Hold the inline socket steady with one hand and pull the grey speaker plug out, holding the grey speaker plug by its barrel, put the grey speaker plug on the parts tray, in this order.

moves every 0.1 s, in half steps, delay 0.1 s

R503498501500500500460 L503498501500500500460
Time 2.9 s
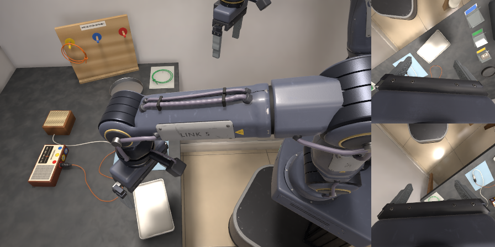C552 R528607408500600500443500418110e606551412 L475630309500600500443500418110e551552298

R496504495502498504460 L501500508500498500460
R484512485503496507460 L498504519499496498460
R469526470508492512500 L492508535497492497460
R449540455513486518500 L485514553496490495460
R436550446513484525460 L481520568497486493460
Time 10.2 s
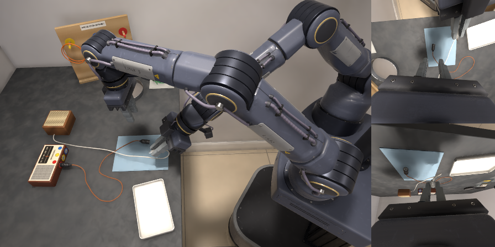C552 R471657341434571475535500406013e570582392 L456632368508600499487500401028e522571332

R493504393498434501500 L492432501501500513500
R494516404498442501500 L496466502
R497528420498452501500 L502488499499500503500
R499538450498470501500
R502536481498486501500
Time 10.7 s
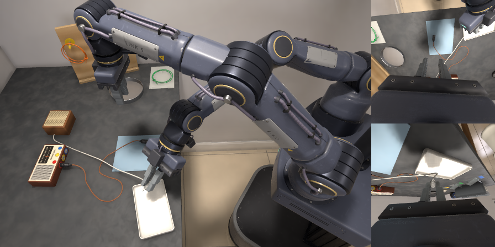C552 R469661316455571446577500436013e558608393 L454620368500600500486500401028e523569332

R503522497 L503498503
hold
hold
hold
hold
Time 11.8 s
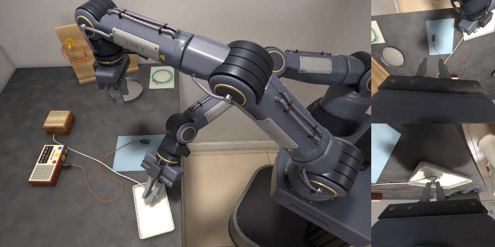C552 R469671315457570444579500439013e557614392 L454620368500600500486500401028e523569332

hold
hold
R504498500500500500516
hold
hold
hold
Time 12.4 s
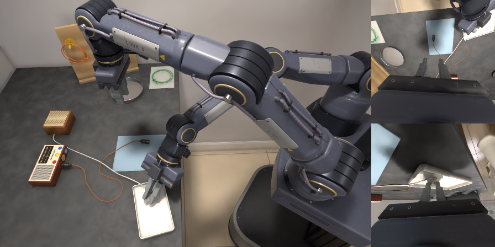C552 R469671315457570444579500439013e557613392 L454620368500600500486500401028e523569332

hold
hold
R503494501
R503480501
R504460500
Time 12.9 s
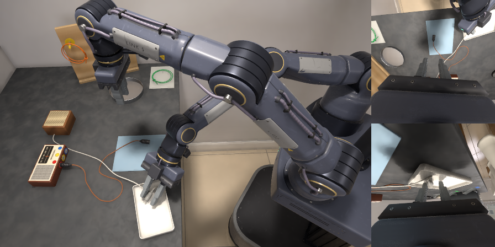C552 R469669315457570444579500439029e557613392 L454620368500600500486500401028e523569332

R512434503
R523416512
R539406522
R552414527e524424553
R547436520
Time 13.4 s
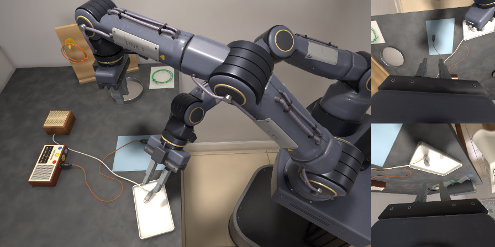C552 R476649318456570444579500439029e562596401 L454620368500600500486500401028e523569332

R533456516
R517480508
hold
hold
hold
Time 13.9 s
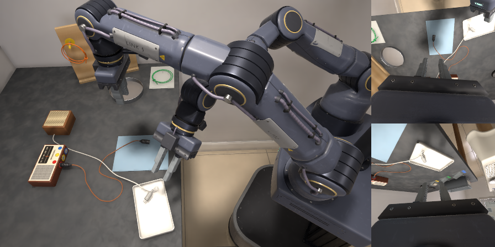C552 R480643320457570444579500439029e564590404 L454620368500600500486500401028e523569332

hold
hold
hold
hold
hold
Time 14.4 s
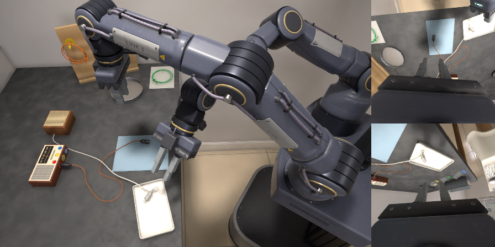C552 R480643320457570444579500439029e564590404 L454620368500600500486500401028e523569332

hold
hold
hold
hold
hold
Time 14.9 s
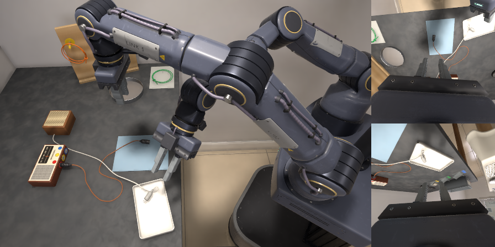C552 R480643320457570444579500439029e564590404 L454620368500600500486500401028e523569332

hold
hold
hold
hold
hold
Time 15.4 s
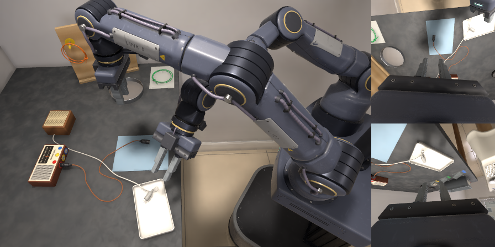C552 R480643320457570444579500439029e564590404 L454620368500600500486500401028e523569332

done
